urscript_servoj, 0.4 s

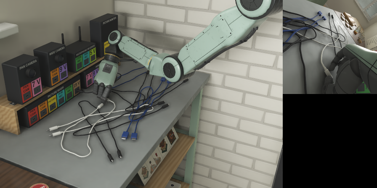R joints 21 37 61 38 -109 -120, 655 -95 3, 20 5 -98, -25 97 0, 7, tips 23 37 129, 25 74 131, 8 53 80, -14 50 72. Torso joints 625. Base. Camera -47 1004 707, 39 -80 -46, -90 -45 2
servoj([0.3648, 0.6489, 1.0686, 0.6667, -1.8992, -2.0912])
rq_move(239)
set_thumb([0.023, 0.037, 0.129])
set_index([0.025, 0.074, 0.131])
set_middle([0.008, 0.053, 0.080])
set_ring([-0.014, 0.050, 0.072])
set_torso([0.625])
set_base([0.000, 0.000, 0.0000])

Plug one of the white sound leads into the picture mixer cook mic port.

servoj([0.3649, 0.6497, 1.0846, 0.6701, -1.9121, -2.0806])
rq_move(230)
set_thumb([0.023, 0.034, 0.129])
set_index([0.024, 0.078, 0.130])
set_middle([0.008, 0.053, 0.089])
set_ring([-0.014, 0.048, 0.079])
set_base([0.000, 0.000, -0.0001])
